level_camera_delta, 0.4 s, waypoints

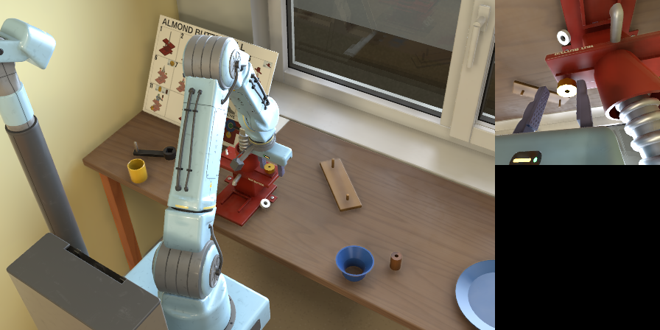R -37 1169 1242, 3 99 12, -83 -4 55, 45. Camera 1295, -5 68 73, 100 7 0

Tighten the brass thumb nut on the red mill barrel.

R498500486500396500500
